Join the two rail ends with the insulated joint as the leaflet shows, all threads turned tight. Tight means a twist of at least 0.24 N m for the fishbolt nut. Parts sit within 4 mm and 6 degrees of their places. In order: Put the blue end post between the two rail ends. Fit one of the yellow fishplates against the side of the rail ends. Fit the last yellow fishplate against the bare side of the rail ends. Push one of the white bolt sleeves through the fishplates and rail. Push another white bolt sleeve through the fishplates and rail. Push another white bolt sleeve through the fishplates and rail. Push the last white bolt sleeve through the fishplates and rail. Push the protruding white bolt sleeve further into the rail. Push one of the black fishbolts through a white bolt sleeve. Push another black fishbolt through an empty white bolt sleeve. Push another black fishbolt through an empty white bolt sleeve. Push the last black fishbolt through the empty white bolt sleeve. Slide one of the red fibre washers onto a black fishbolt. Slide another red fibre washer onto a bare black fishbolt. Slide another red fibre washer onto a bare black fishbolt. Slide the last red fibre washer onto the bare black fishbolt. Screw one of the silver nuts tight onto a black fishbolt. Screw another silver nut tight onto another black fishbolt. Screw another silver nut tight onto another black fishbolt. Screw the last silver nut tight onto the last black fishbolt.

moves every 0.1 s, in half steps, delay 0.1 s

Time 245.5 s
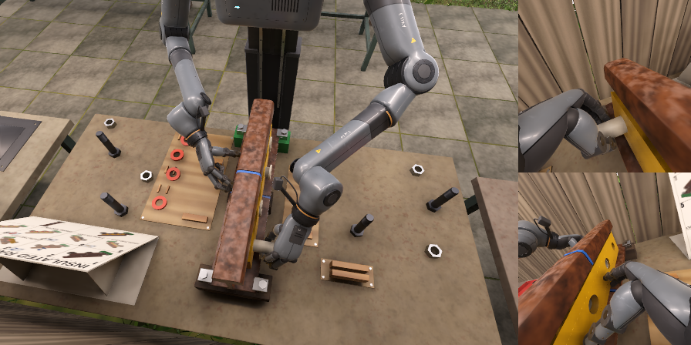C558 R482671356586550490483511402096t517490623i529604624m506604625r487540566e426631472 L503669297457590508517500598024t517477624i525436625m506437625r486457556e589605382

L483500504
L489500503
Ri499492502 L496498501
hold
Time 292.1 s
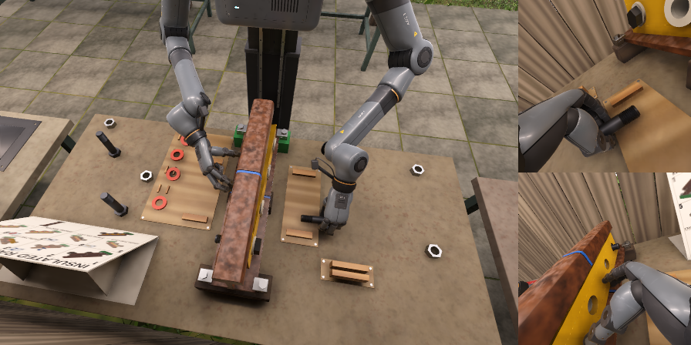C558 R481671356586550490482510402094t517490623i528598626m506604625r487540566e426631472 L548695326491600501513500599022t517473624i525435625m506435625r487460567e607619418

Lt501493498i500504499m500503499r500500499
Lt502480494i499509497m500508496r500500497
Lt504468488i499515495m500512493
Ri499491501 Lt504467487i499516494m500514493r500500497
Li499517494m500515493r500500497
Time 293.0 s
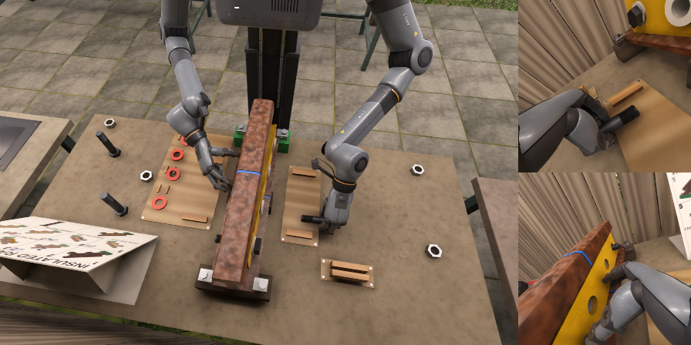C558 R481671356586550490482510402094t517490623i528597626m506604625r487540566e426631472 L548694326491600502513500599017t516470623i525437625m506437624r487460561e607619418

Ri499490502 L502466500r500499497
L502462500e517484496
L504470501e514486495
Ri499491501 Lr500499499e507492498
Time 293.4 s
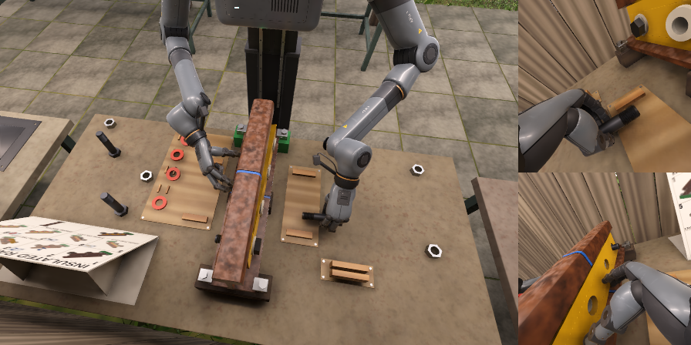C558 R481671356586550490482510402094t517490623i528597626m506604625r487540566e426631472 L548687326491600501513500599017t516470623i525437625m506437624r487459557e610616418

Ri499492501
hold
hold
R507496506 L494488499500500502500
R492492506i499491502 L483478496
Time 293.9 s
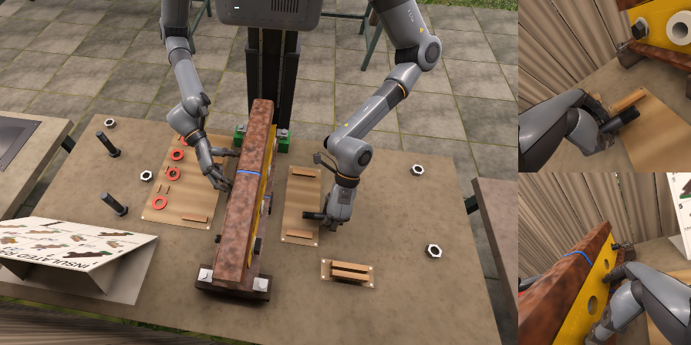C558 R481671356586550490482510402094t517490623i528597626m506604625r487540566e426631472 L548687326491600501513500599017t516470623i525437625m506437624r487458557e610615418

R468486504499490504500 L463460491499502504500
R442482502494488509500i500498500 L443446488501504504500
R425482493488484514500i501510498 L428436484501506504500
R421484486482478520500i501514497 L423436485
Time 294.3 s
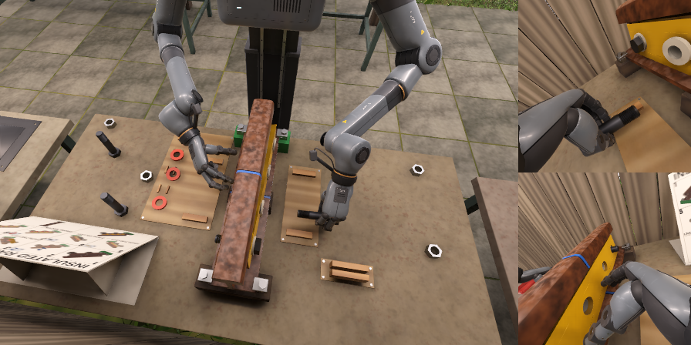C558 R475668357585553494487509401090t517490623i527589628m506604625r487540566e418628471 L542680324488599501514500599017t516470623i525437625m506437624r487458557e609616415

R415484478477470527500e427456461 L431450489500504502500e474502463
R407480474473466532500 L441468495e476504471
R402478473475466535500i500502499 L459486500501500502500
R400480472476470537500 L470496503
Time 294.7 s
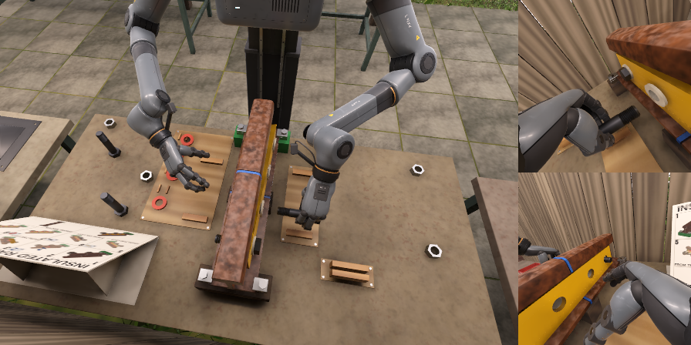C558 R456666353574567500507492401096t517490623i529603625m506604625r487540566e402619464 L526670321487599502517500599017t516470623i525437625m506437624r487458557e603617407

R395482473478476538500 L485498502
R393486473484482537500 L495496503
R393490473491490537500
R394490471494498538500
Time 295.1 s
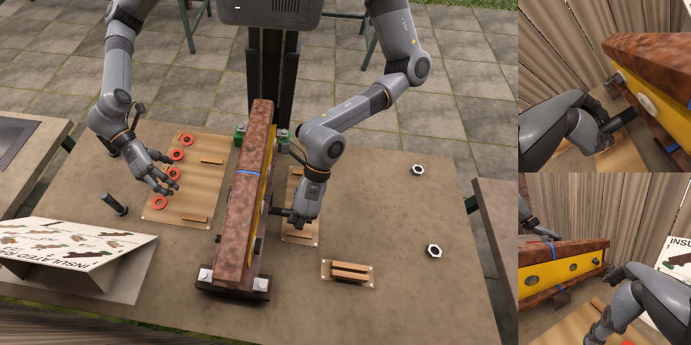C558 R433663347553585500529482406095t517490623i528600626m506604625r487540566e395611457 L522670321486599503517500599017t516470623i525437625m506437624r487458557e600618405

R395494473498508539500 L502498500
R395496473503516538500
R399500474505520536500
R404500473506524534500
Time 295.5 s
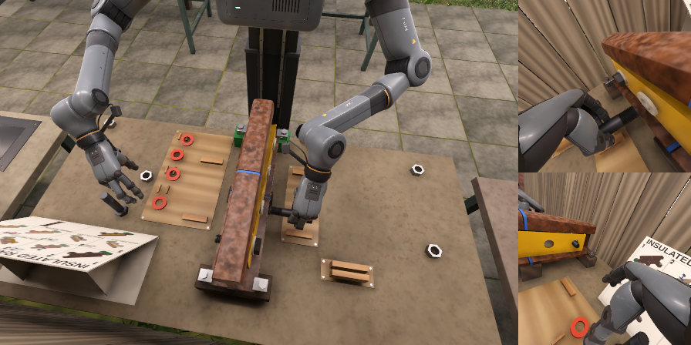C558 R406662340525597498528491404095t517490623i528599626m506604625r487540566e389604451 L522670322486599503517500599017t516470623i525437625m506437624r487458557e600618406

R413500476505524530500
R429500480504520526500
R450500487501514519500
R470502495501508513500
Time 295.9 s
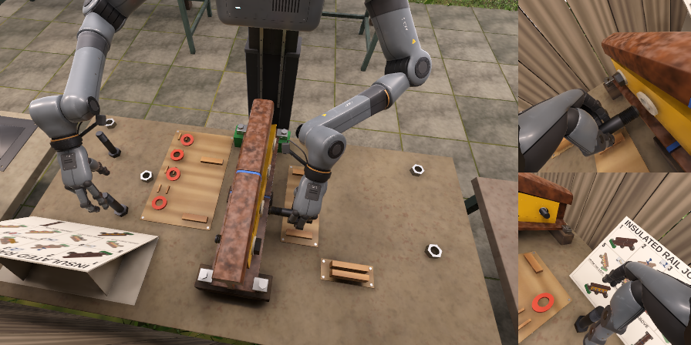C558 R389662335506600499515498401095t517490623i528599626m506604625r487540566e388602448 L522670322486599503517500599017t516470623i525437625m506437624r487458557e600618406

R486500498500504506500
hold
hold
hold
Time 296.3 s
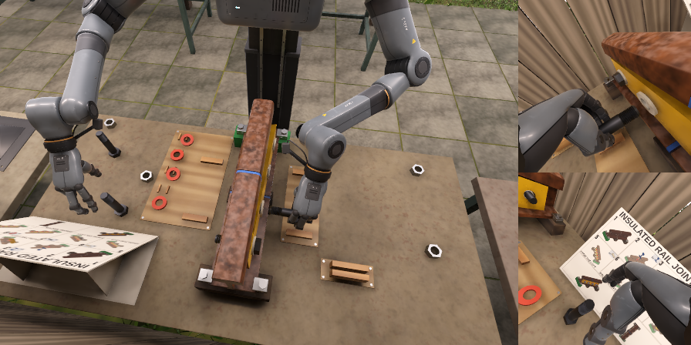C558 R385662334500600500512500401095t517490623i528599626m506604625r487540566e388602447 L522670322486599503517500599017t516470623i525437625m506437624r487458557e600618406

R502500500
hold
R501500502 L498494501
R501500502
L498494501
hold
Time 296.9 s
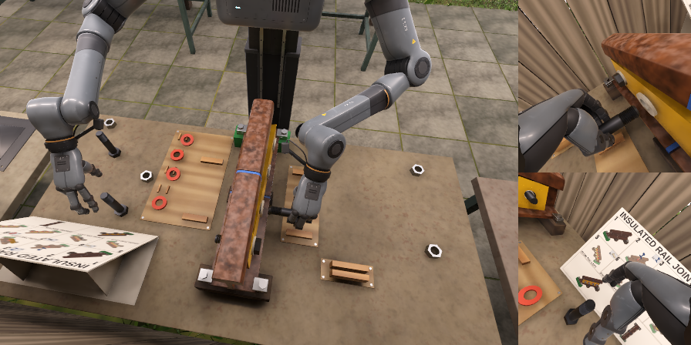C558 R385663335500600500512500401095t517490623i528599626m506604625r487540566e388602447 L522670322486599503517500599017t516470623i525437625m506437624r487458557e600618405

hold
Rt500506501i500501499m500497500 L489496503498500500500
Rt500511501i500495499m500492500 L478494505499500498500
Rt500514501i499492499m500488500 L474494506
Rt500511500m500488500 L476496504
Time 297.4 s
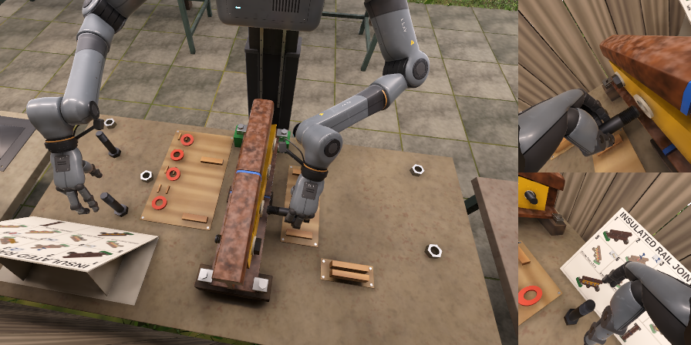C558 R385663334500600500512500401088t517495624i528598626m506601625r487540566e388602447 L520670322487599502517500599017t516470623i525437625m506437624r487458557e599619405

Rt500510500i499493499m500488500 L481498503
Rt500510500i499490500m500488500 L486496505
Rt500511500i499488500m500488500 L493496502
Rt500509500i499489500m500493500
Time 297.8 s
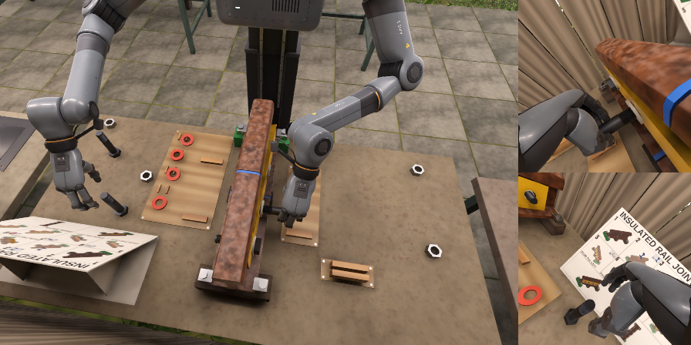C558 R385663334500600500512500401061t517509624i527587625m506585625r487540566e388602447 L515670323487599502517500599017t516470623i525437625m506437624r487458557e596620404

Rt500502500i500496500m500495500
Rt500502500i500496500m500497500
Rt500499500i500499500m500499500
Rt500506499i500496499m500497499r500500499
Rt500500499i500499500m500499500r500500501
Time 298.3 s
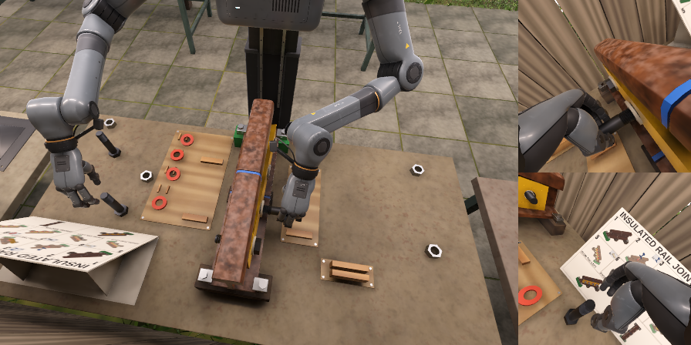C558 R385663334500600500512500401043t517517624i526576625m506576625r487540566e388602447 L515670323487599502517500599017t516470623i525437625m506437624r487458557e596620404

R500498502t500506499i500497499m500497499r500500499
Rt500499500i500501500m500500501r500500501
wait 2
L493496502
L487496503
L478496505
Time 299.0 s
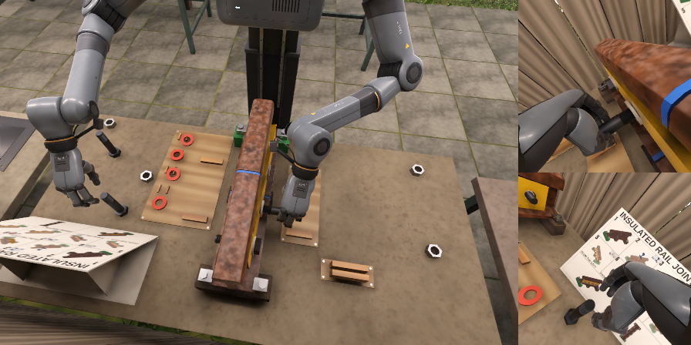C558 R385663335500600500512500401041t517518623i526575624m506575625r487540567e388602447 L515670323487599502517500599017t516470623i525437625m506437624r487458557e595620404

L474496506
L472496505
L474498506
L476496504
